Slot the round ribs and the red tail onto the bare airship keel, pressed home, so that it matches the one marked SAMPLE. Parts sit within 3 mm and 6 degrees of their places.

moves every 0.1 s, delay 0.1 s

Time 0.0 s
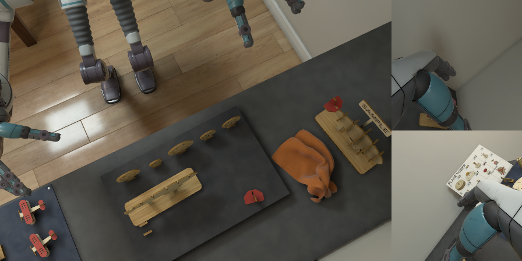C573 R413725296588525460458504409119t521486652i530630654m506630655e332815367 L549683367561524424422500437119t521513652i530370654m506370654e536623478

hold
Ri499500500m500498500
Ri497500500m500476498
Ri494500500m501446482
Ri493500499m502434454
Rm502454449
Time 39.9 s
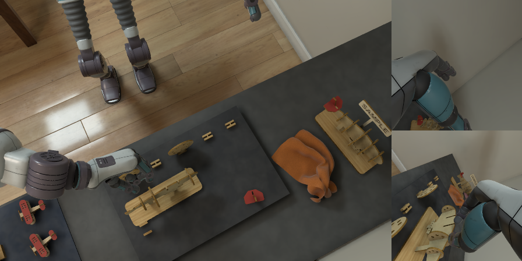C573 R471748288544584469578481559010t521536653i523579655m509554591e324706326 L549658367561524424422500437119t521514652i530370654m506370654e537602479

R490498503500480499500
R489498503500480500500
R489498503500481500500e511505497
R489500502500481500500e514504496
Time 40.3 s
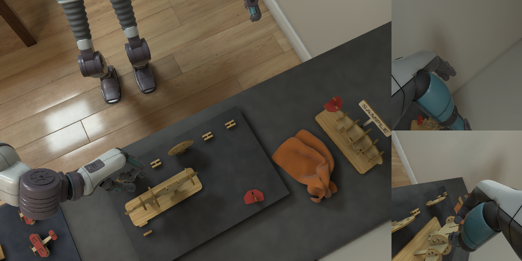C573 R467747290552583481559481579010t521537653i523579655m509555593e327713326 L549658367561524424422500437119t521513652i530370654m506370654e537602479

R490500502500480499500e515502496
R489502502500480500500
R490502502500480500500
R490503503500480500500
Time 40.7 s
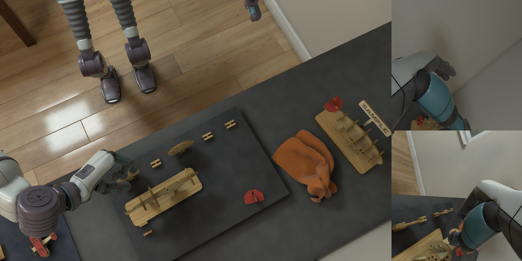C573 R462746292557582497532481593010t521537653i523579655m509555593e334714324 L549658367561524425422500437119t521513652i530370654m506370654e537601479

R490503503500481500500
R490503503500481500500e519499495
R490503502499480500500e520497495
R490503502499480501500e522496495
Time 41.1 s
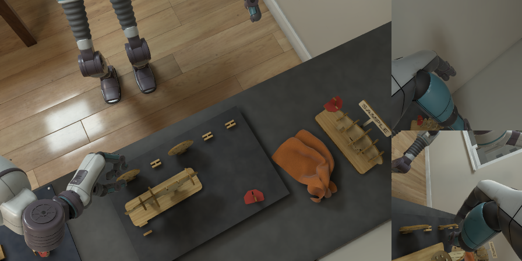C573 R458747294557581512505481598010t521537653i523579655m509555593e341715322 L549658367561524425422500437119t521514652i530370654m506370654e537601479

R491505502499481501500e522497495
R493510502500481500500e523501496
R494518502500482500500e522504497
R497527501500484501500e522508499
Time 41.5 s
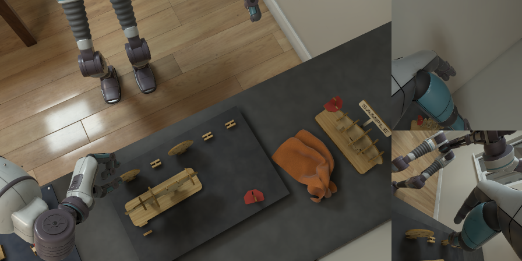C573 R454749295553581524482483597010t521537653i523579655m509555593e347715321 L549658367561524425422500437119t521513652i530370654m506370654e537601479

R498534500499487501500e522511498
R500533499499490500500e518511499
R500526499499493500500
R500514500499496501500
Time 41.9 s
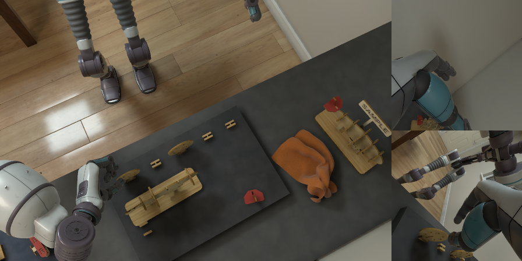C573 R453762296548581534463483591010t521537653i523579655m509555593e356719321 L549658366561524425422500437119t521513652i530370654m506370654e537601479

hold
hold
R500500500500500500500
R500502500t500502500i500498500
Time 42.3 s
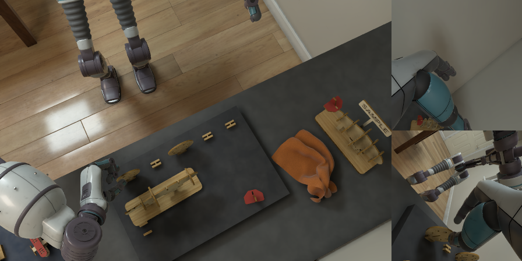C573 R453765296547581535461484591010t521537653i523579655m509555593e357720321 L549658367561524425422500437119t521514652i530370654m506370654e537601479

R500507500t500505500i501495500
R500512500500500499500t500505500i501494500
R499516500t500505500i501494500
R499517500t500505500i501494500
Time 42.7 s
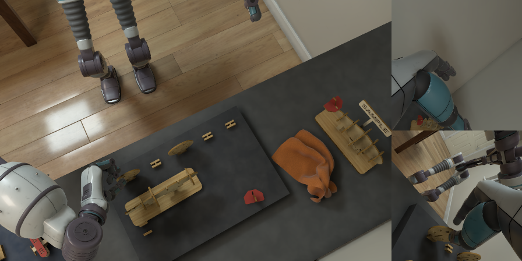C573 R453768296547581535461484590003t522541653i524574655m509555593e357722321 L549658367561524425422500437119t521513652i530370654m506370654e537602479

R500513500t500505500i501495500
R501507500t500505500i501494500
R500503501500499500500t500505500i500495500
R500501501t500501499i500498499
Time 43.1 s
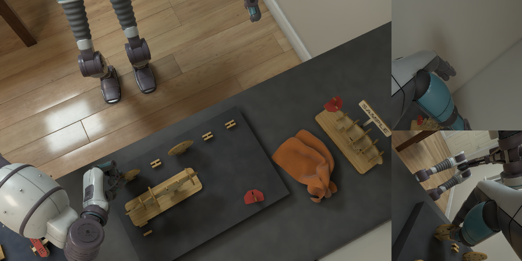C573 R453772296547581535460484590000t522547654i525568656m509555593e357724321 L549658366561524425422500437119t521513652i530370654m506370654e537601479

R500500500500500500500t500504498i500495498m500500499
Rt501507497i501492496m500499496
Rt501512496i501494497
R500499500i501493497m500500496
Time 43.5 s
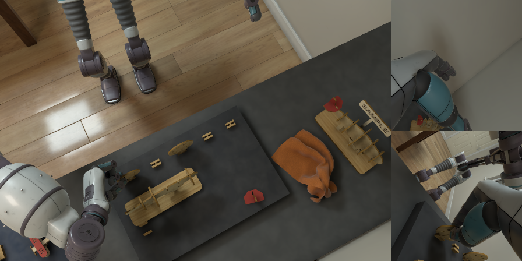C573 R453772296547581536460484590000t521546653i525565655m509554591e357724321 L549658367561524425422500437119t521513652i530370654m506370654e537601479

R500489500t501510497i501491497m500500496e498492499
R501478500500502500500t502509498i502489497m500500496e495487498
R506469500500508500500e490486498
R510467502500513500500m500500496e486489499
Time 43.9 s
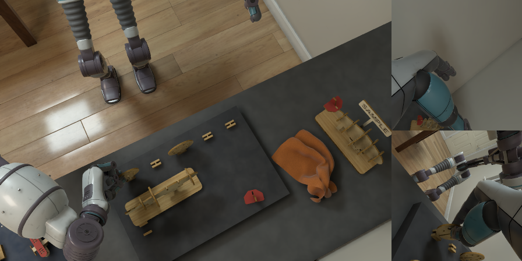C573 R454767296548581534462484591000t521548653i525567655m509554585e355721321 L549658366561524425422500437119t521514652i530370654m506370654e537601479

R512466502500517499500e481490500
R514467501500519499500m500500496e479490501
R515469501501520499500e479491502
R515469502501520499500m500501498e479491502
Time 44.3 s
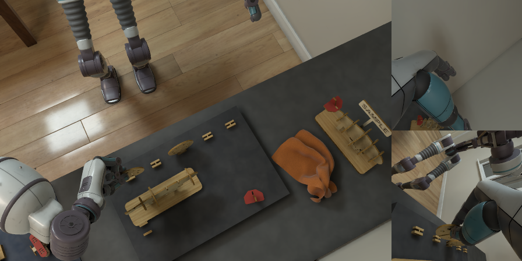C573 R458755296554581524481484597000t521548653i525567655m509554581e350717321 L549658367561524424422500437119t521513652i530370654m506370654e537601479

R516472502500520499500e479492503
R516477502500520499500e481494503
R517484502500520499500e483496503
R518490501501521499500e484498503
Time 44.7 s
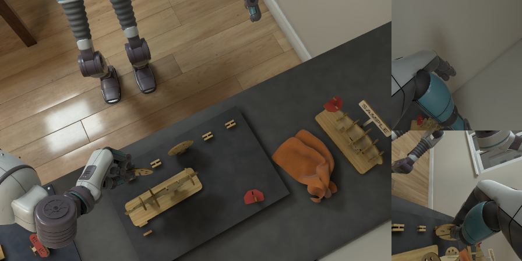C573 R465744296558581508509484598000t521548653i525567655m509555579e343713322 L549658367561524424422500437119t521513652i530370654m506370654e537601479

R519495502501521498500e484497503
R519495501500520498500e486497503
R520496502499520499500e488496503
R520496502500520499500e490494502
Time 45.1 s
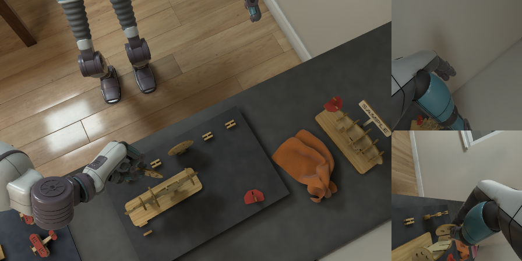C573 R474740296558581490539483590000t521548653i525567655m509555579e336711323 L549658366561524424422500437119t521513652i530370654m506370654e537601479

R520496502500520499500e490491502
R520496502500520499500e493489501
R520496502499520499500e496483500
R520496502499520499500e499477499
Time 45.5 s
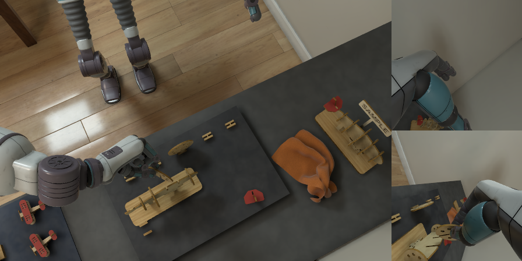C573 R482738296553581475563483576000t521548653i525567655m509555579e334705323 L549658367561524425422500437119t521514652i530370654m506370654e537601479

R520497502499520499500e501471499
R520497501500519499500e507466498
R517499501500518499500e508465499
R513503501500515499500e508467500
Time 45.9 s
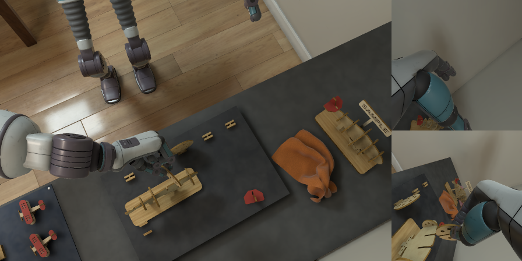C573 R489737295545581463579483559000t521548653i525567655m509555579e336696322 L549658367561524425422500437119t521514652i530370654m506370654e537602479

R507505501499512499500e505474501
R502509501499509500500e503483501
R500507501e501490501
Re501496500 Le500501501
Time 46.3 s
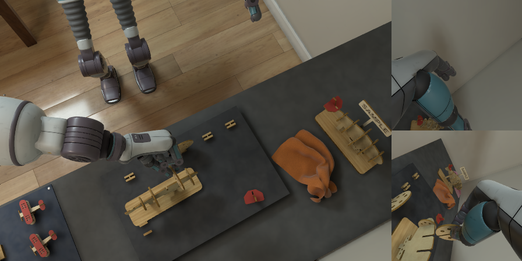C573 R492739296538581455588482544000t521548653i525567655m509555579e339686322 L549658367561524425422500437119t521513652i530370654m506370654e537601479

R500501499
hold
hold
R500502501500502499500
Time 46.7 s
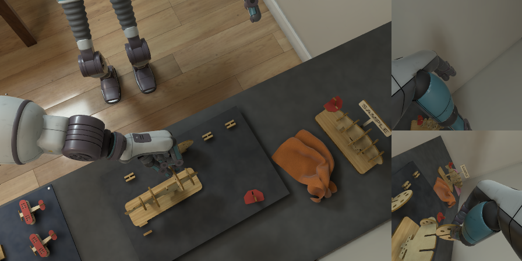C573 R492740295538580454589483543000t521548653i525567655m509555579e339685322 L549658366561524425422500437119t521514652i530370654m506370654e537602479

R500504501501503497500
R500507501501503497500
R500510501501502497500
R501514501
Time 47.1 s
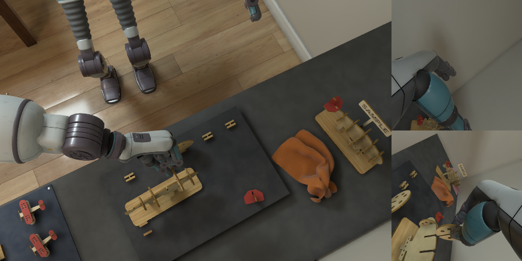C573 R492742296539580454590479539000t521548653i525567655m509555579e338686322 L549658367561524424422500437119t521514652i530370654m506370654e537602479

R500517500e502507499
R500518500
R500515500
R500511500
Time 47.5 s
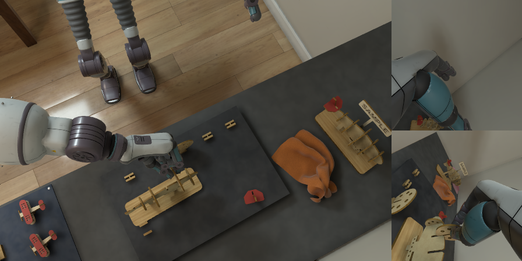C573 R493747296539579454590478539000t521548653i525567655m509555579e338688322 L549658367561524424422500437119t521514652i530370654m506370654e537601479

hold
hold
hold
R500503500
R500507500
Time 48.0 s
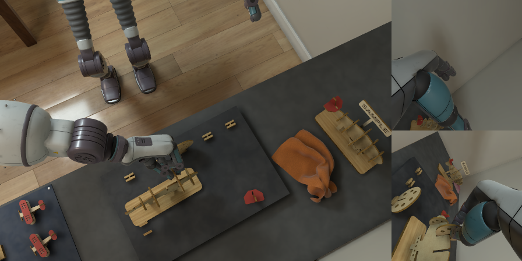C573 R493750296539579454590478539000t521548653i525567655m509555579e338690322 L549658367561524425422500437119t521514652i530370654m506370654e537601479

R500512500
R500515500
R500517500
R500517500
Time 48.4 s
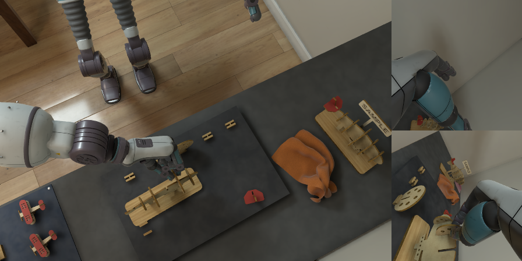C573 R493754296539580454590478539000t521548653i525567655m509555579e339693322 L549658367561524425422500437119t521514652i530370654m506370654e537601479

R500515500t503509497m500501499
R500510500
R500505500
R500502500
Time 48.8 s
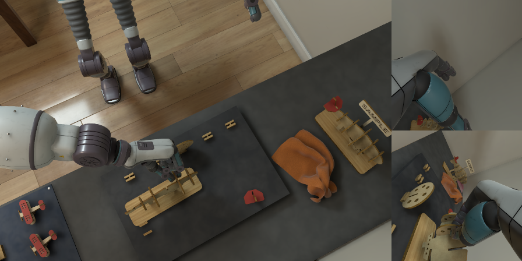C573 R493761296539579454590478539000t522548653i525567655m509556579e339697322 L549658367561524425422500437119t521514652i530370654m506370654e537601479

hold
hold
Rt501505499i500495498
R500499501t501500500i500499500
Rt500499500i500501500e500495500
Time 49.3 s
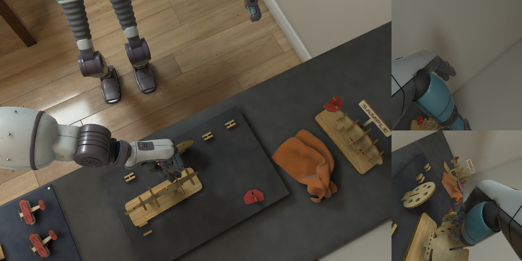C573 R493761296539579454590478539000t521547653i525567655m509556578e339697322 L549658367561524425422500437119t521514652i530370654m506370654e537601479

hold
Rt500499500i500501500
R500498500i500504500
R499489500t501497499i499510500m500500501
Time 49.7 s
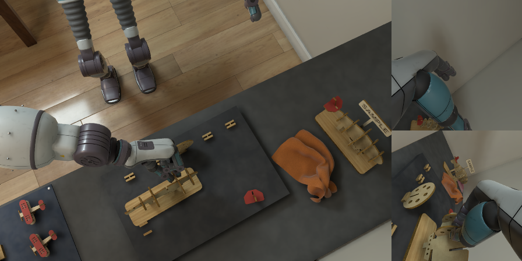C573 R493760296539580454590478539000t521544654i525566655m509556578e339696322 L549658367561524425422500437119t521514652i530370654m506370654e537601479

R498478502500499500500t501492499i498516499m500499506
R498471504500495500500t500490500i498515498m500500507e494486502
R498472507500489501500t500494500i499507499m500499505e492499502
R498481507500485501500t500499500m500498506
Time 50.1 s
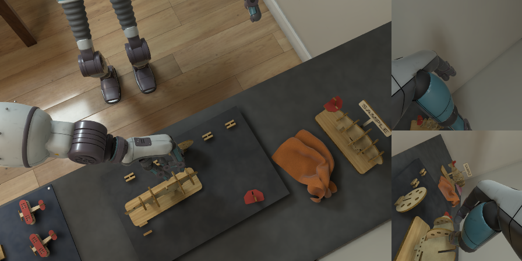C573 R492750298542579456587479545012t521536653i523582654m509555585e337692322 L549658367561524424422500437119t521514652i530370654m506370654e537601479

R498491508500482501500i500498500m500499506
R499497507500480500500m500500506
R499497507500480500500
R499496508500480500500
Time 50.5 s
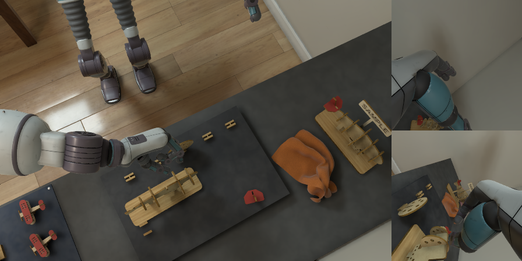C573 R492747301551579466574480564010t522537653i523580654m509554592e336702322 L549658366561524424422500437119t521514652i530370654m506370654e537601479

R500496508500480501500i500500501e513519498
R500497508500480501500e516513497
R500497507500481501500
R500498507500481501500
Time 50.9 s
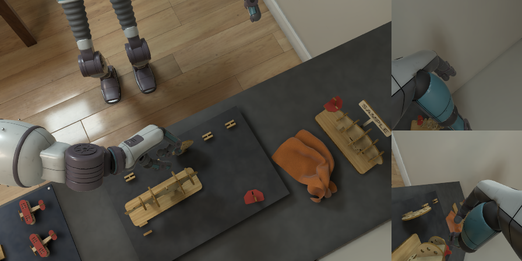C573 R492745305558579481554480582010t522537653i523580655m509554592e341711322 L549658367561524425422500437119t521514652i530370654m506370654e537602479

R500498507500480501500
R500500507500480501500e524504497
R500501507500481501500
R500502507500481501500
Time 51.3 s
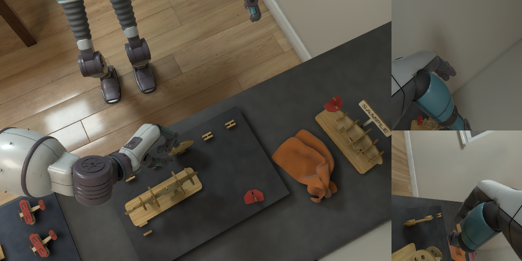C573 R491744309561579498527481594010t522537653i523580655m509554592e351714320 L549658367561524425422500437119t521514652i530370654m506370654e537601479

R501502508499481502500
R501501507499481502500e530496497
R501501507499480502500e530495498
R501502507500480501500e530497499
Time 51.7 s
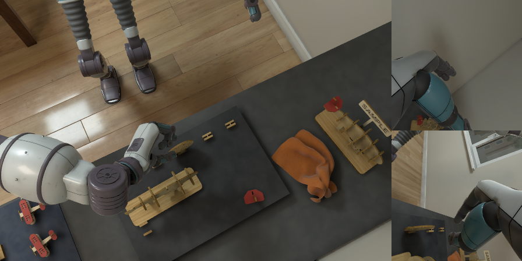C573 R491745312559580512504482598010t522537653i523580655m509554592e359715320 L549658367561524425422500437119t521514652i530370654m506370654e537601479

R501504508500481501500e532498499
R501509506499482502500
R501517504499483502500
R501528502499485502500
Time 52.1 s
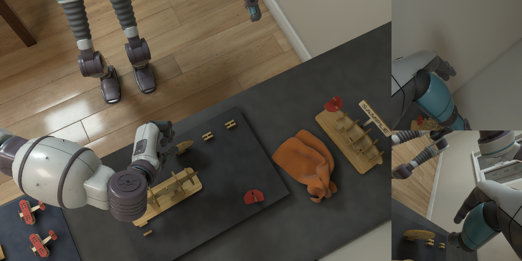C573 R491748316553580528475483595010t522537653i523580655m509554592e373715320 L549658367561524425422500437119t521514652i530370654m506370654e537601479

R501535501499487502500e524511504
R501533500499490501500e520509503
R500525499500492501500e515507503
R500514500
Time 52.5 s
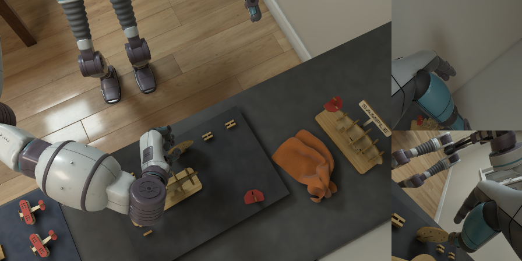C573 R492759317548581535462483591010t522537653i523580655m509554592e380718321 L549658366561524425422500437119t521514652i530370654m506370654e537601479

hold
R500500500
hold
R500502500i500497500
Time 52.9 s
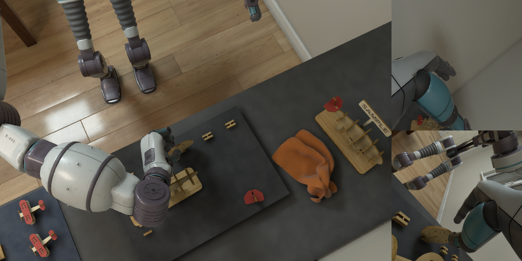C573 R492761317547581536460483590010t522537653i523580655m509554592e382719321 L549658367561524425422500437119t521514652i530370654m506370654e537602479

R500507499t500503501i501493500
R499513499499500499500
R499517500t500504500i501493499
R499517500500500499500t500506500i501494500
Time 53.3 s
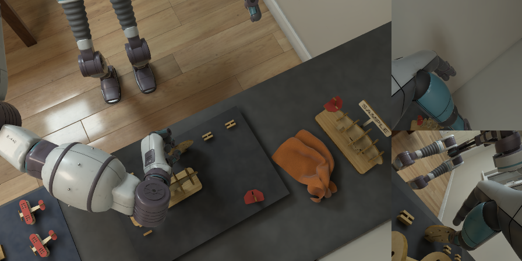C573 R491766317547581535460484590004t522540654i524573655m509554592e382722322 L549658367561524424422500437119t521513652i530370654m506370654e537602479

R500513500i500495500
R500508500t499505500i500495500
Rt499506500i500495500
Rt500506500
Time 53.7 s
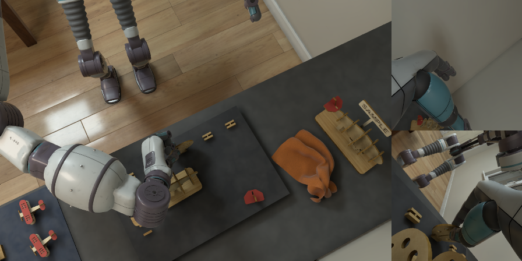C573 R491770317547581535460484590000t521545654i525568656m509554592e382724322 L549658366561524425422500437119t521513652i530370654m506370654e537602479

Rt501502499i501496499
Rt501505497i501493497m500500498
Rt502510496i502491496m500499496
R500498500i501493497e499495499
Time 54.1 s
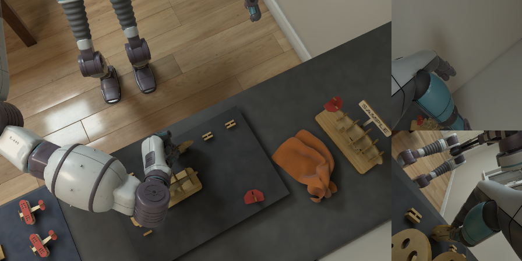C573 R491770317547581535460484590000t521544654i525563654m509554590e382724322 L549658367561524425422500437119t521514652i530370654m506370654e537602479

R500489500i501495498m500500496e499490498
R500478499500502500500m500500496
R498470497500508500500i501496498m500500496
R497467494500514500500m500500496
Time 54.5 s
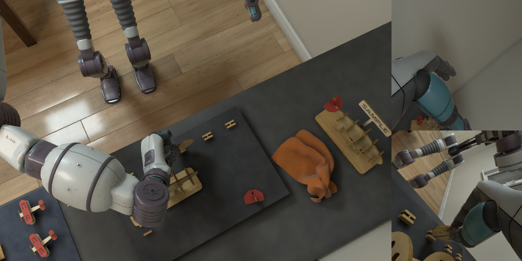C573 R492764316548581534462484591000t521544654i526563654m509554586e381721321 L549658367561524425422500437119t521514652i530370654m506370654e537601479

R496466492500517500500e469487496
R496468491500519499500m500500496e467486496
R496469492500520499500e466487497
R496470492501520499500e467489498
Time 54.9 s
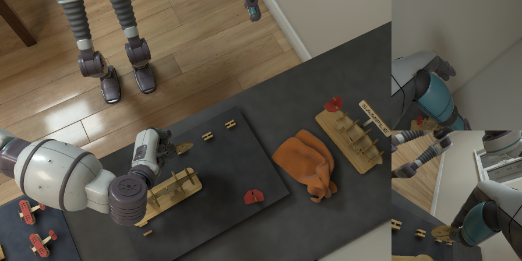C573 R490751313555581521485484598000t521544654i526563654m509554581e371716320 L549658367561524424422500437119t521514652i530370654m506370654e537601479

R496473491501520499500m500502498e469490499
R496479491501520499500e468493501
R496484490500520499500e469494502
R496490490500520499500e471495502
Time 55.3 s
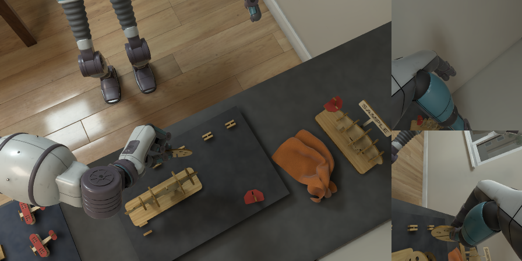C573 R489740308558581506513484598000t521544654i526563654m509556579e358712319 L549658367561524424422500437119t521513652i530370654m506370654e537602479

R497494489500520499500e472495503
R497496489500519499500e472495504
R497496489500519499500e474493504
R496497489500520499500e475492504
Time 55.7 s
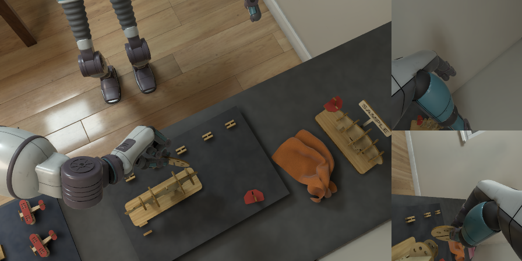C573 R487737303557581488542484589000t521544654i526563654m509556579e345708321 L549658367561524424422500437119t521513652i530370654m506370654e537602479

R497496489500520499500e477489504
R497497489500520499500e479486504
R497498489500520500500
R497497489500520500500t503512496
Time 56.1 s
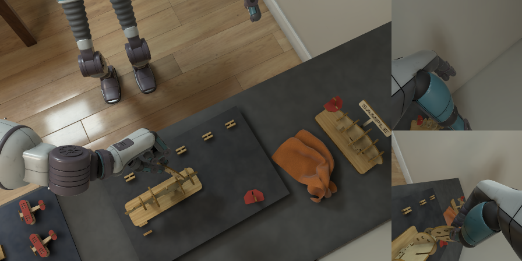C573 R486736297552581472565483574000t521544654i526563654m509556579e337702322 L549658367561524424422500437119t521514652i530370654m506370654e537602479

R497497489499520499500
R497497489499519499500e488472504
R498499491499517500500
R499502493500515500500
